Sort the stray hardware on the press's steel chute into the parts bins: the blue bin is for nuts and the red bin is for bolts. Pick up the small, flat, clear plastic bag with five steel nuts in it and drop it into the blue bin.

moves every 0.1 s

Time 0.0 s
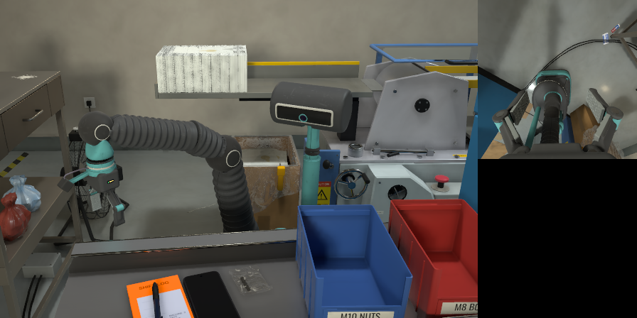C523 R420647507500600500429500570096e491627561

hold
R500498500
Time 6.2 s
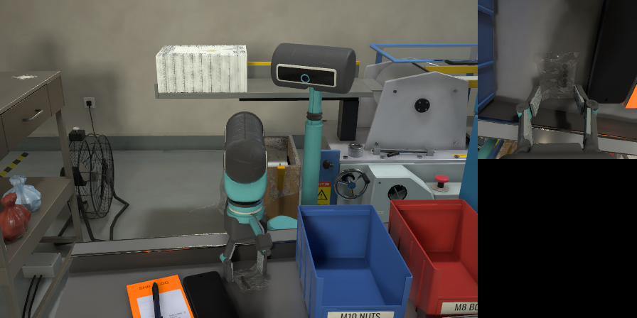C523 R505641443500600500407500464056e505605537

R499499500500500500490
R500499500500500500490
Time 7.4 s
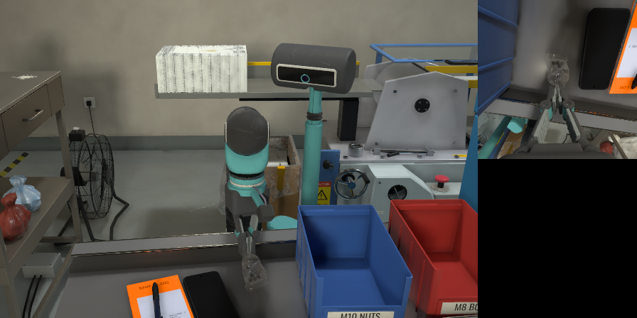C523 R506626443500600497407499464002e505606534

R501483500
hold
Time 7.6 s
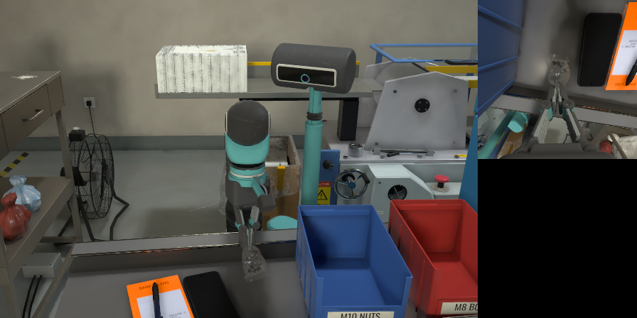C523 R506623443500600496407498464002e506607532

hold
hold
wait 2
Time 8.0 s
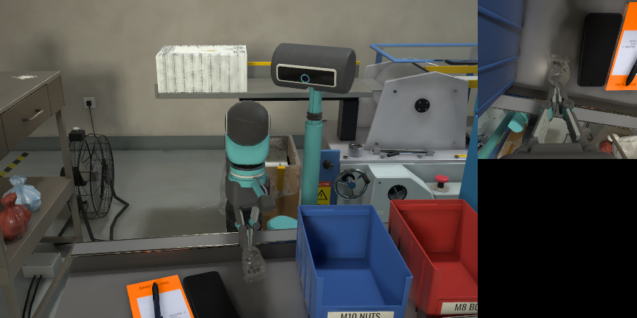C523 R506624443500600496407498464002e506607532

R500486499495502500500
R502471498491504499500
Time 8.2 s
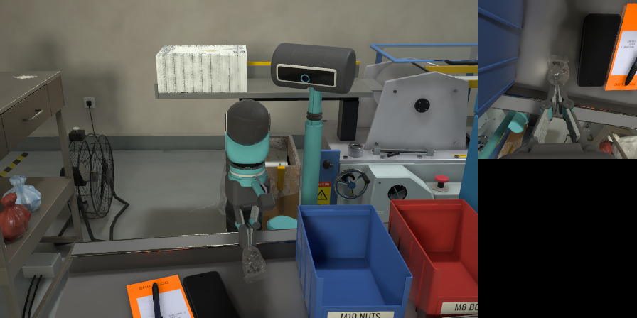C523 R506622442500600493406498465002e506607533

R504460499488506499500
R506458496486507498500
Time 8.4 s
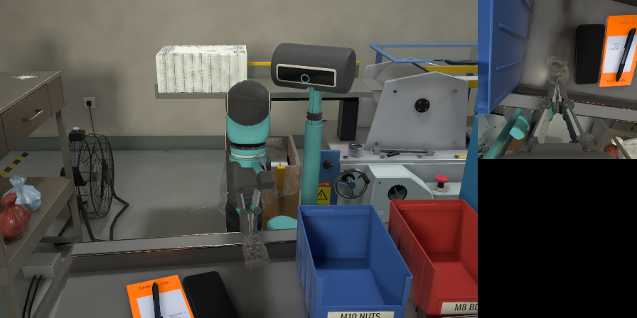C523 R507613442500599485405495469002e506606533

R514459494485508497500
R523467489486509496500
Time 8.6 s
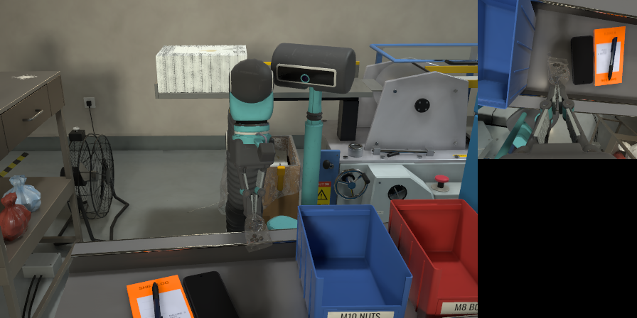C523 R509604441501597474403494475002e507607532

R534479484488509494500
R542490481490508493500
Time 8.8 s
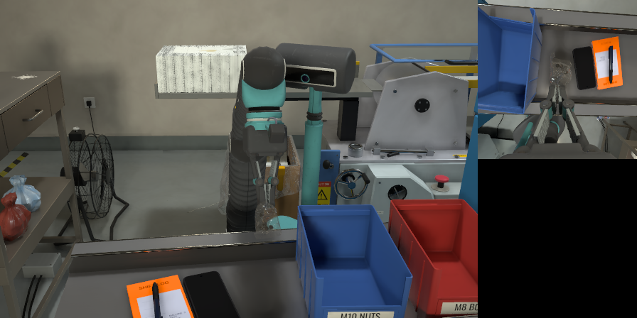C523 R514600438502594467402495481002e509607531

R546496480491507492500
R547498480492507491500
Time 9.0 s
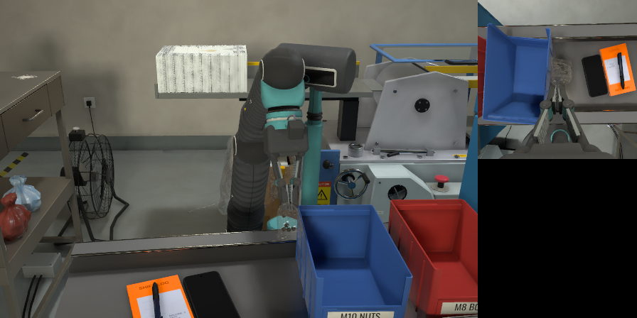C523 R526598433506591459401501488002e512608529

R546502480494507490500
R545507481496506491500
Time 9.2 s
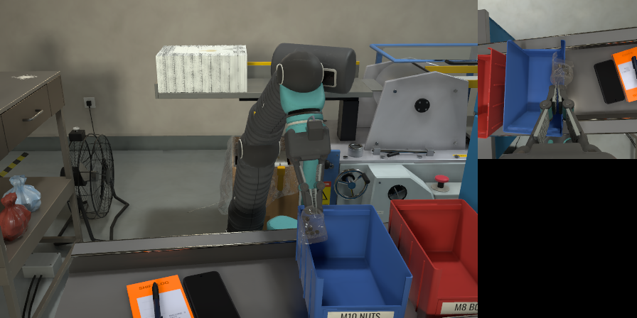C523 R536598428509588454400507493002e515610527

R536519485502505494500
R527533489509503498500
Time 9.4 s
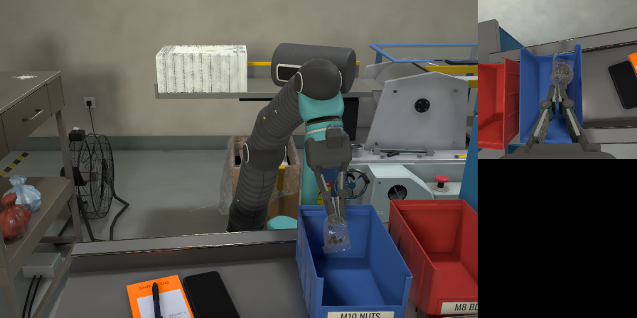C523 R545602425512588454401512498002e518611524

R515540494514502501500
R506540499515501503500
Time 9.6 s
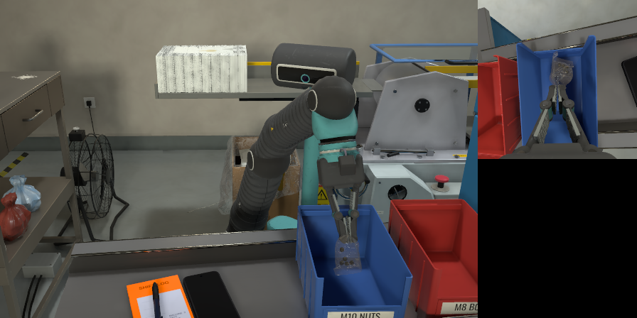C523 R549611424510593463401511500002e521614519

R501540501516500504500
R500540502516499505500
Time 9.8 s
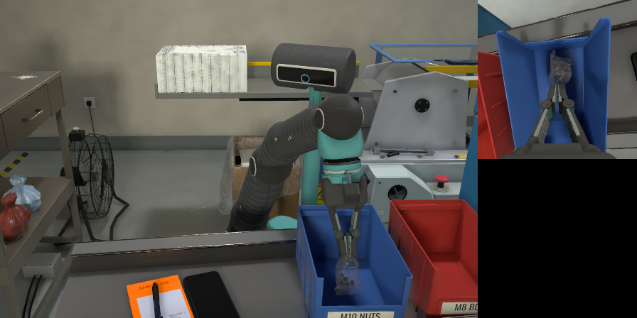C523 R549619424507596474400508502002e522617516

R500537501515500505500
R500530502513500504500
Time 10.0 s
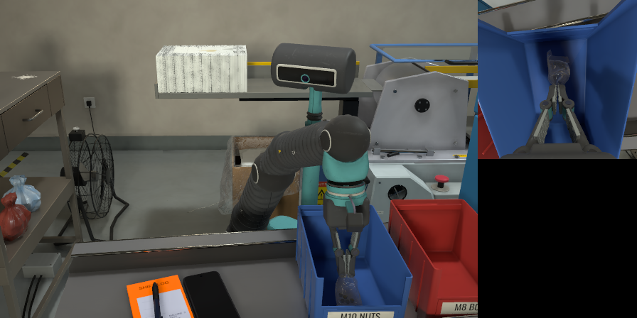C523 R549628424504599486400504502002e523620512

R500523501510500503500
R499516501507500502500
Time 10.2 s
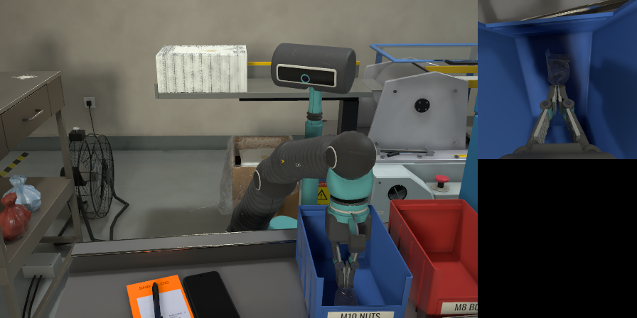C523 R549633424502600493400502502002e524622509

R500508501504500501500
R500502500
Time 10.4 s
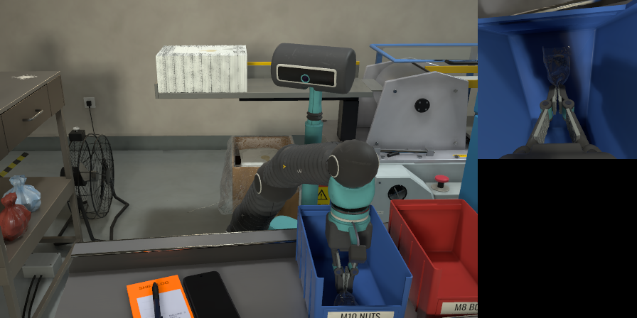C523 R549635424501600496400501503002e525623507

hold
hold
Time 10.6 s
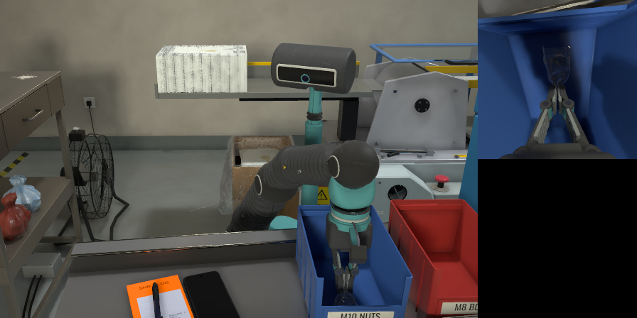C523 R549635424501600497400501503002e525624507

R500499500500500500540
R500498500500500500540
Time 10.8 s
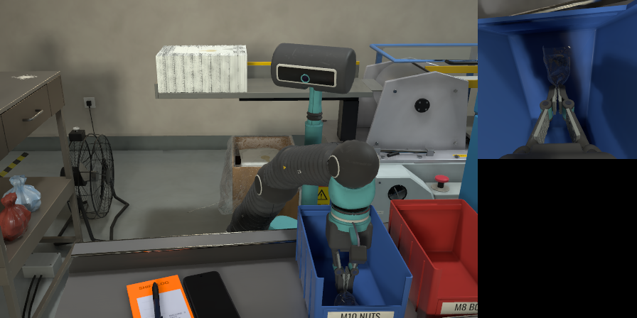C523 R549635424501600497400501503002e525624507

R500498500500500500540
R499497501500500500540
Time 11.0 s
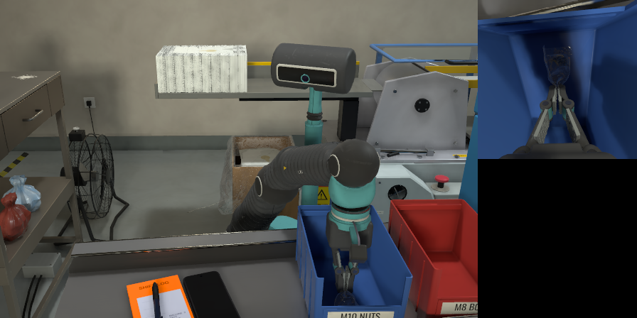C523 R549635424501600497400501503002e525624506

R500496500499500500540
R500494500498500499540
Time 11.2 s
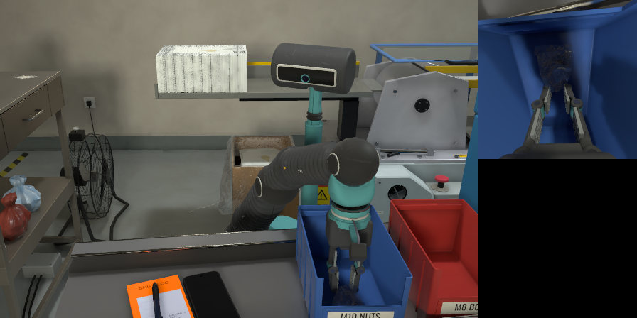C523 R549634424501600497400501503023e525625506

R500491500497500499523
R499485501495500498500
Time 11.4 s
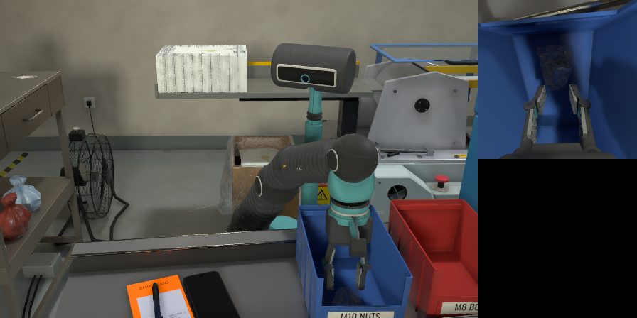C523 R549632424501600494400502503044e525624506

R500478500491500497500
R500471500488500497500
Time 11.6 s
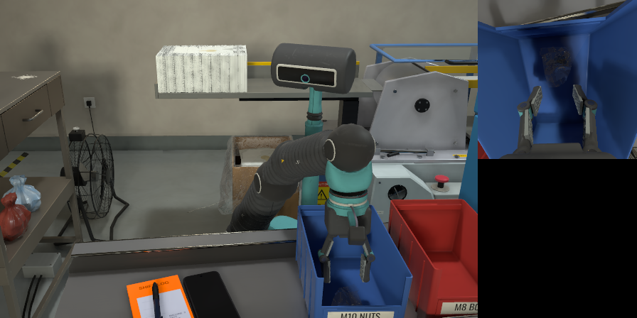C523 R549629424503600491400503502055e524622509

R501465500486500496500
R501463500485500495500
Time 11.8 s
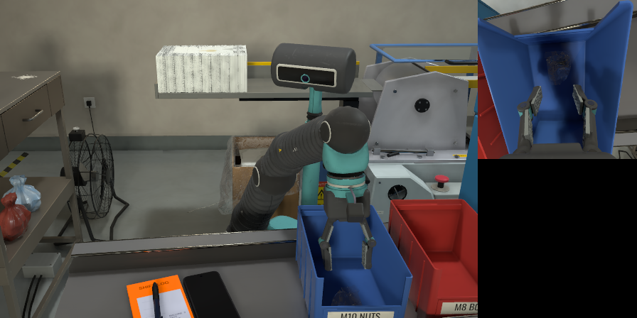C523 R549620424506597478400507502055e523620512

R500462501485500495500
R500465500486500496500
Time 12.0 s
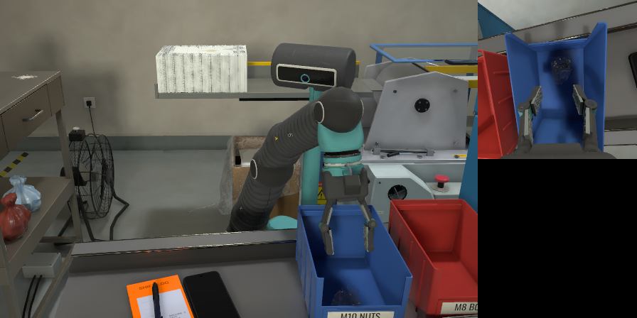C523 R549612424510594468401511501055e522617516

R500471500489500497500
R500478500492500498500
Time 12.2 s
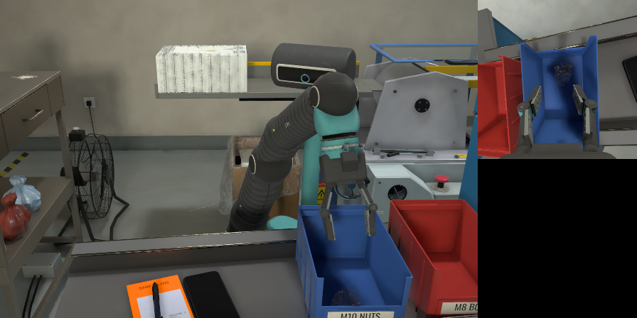C523 R549606424512591460401513500055e521615518

R500488500495500498500
R500495500
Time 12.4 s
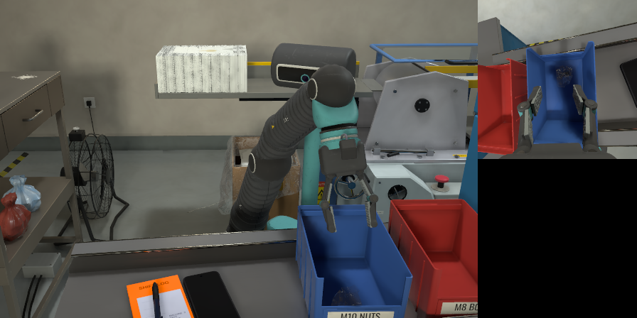C523 R549603424513589456401514499055e521614520

hold
hold
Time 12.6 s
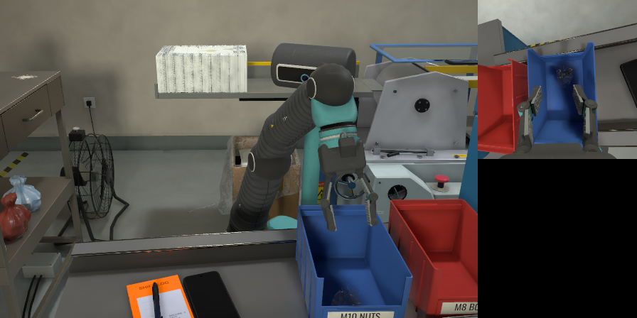C523 R549602424513589456401515499055e521614519

hold
hold
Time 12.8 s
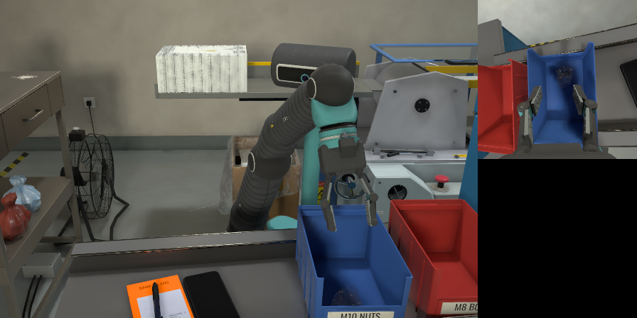C523 R549603424513589456401515499055e521614520

hold
hold
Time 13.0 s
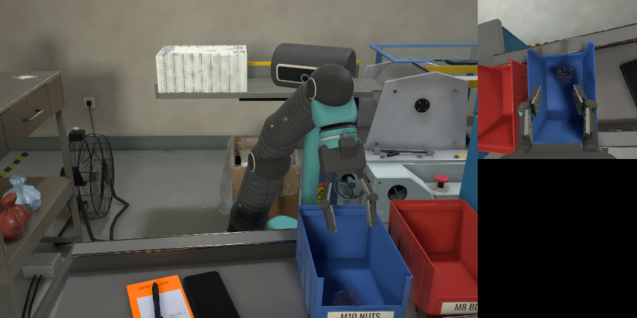C523 R549603424513589456401515499055e521614520

hold
hold
